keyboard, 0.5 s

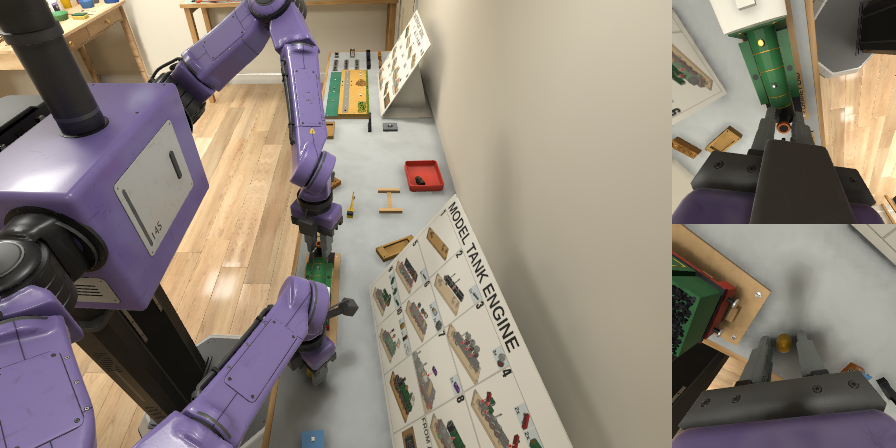R -69 685 326, 0 100 0, 69 0 -72, 36. L -56 603 562, 0 100 0, -89 0 46, 26. Base. Camera 701, -2 69 73, 100 3 0

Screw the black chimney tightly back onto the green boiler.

L> q62
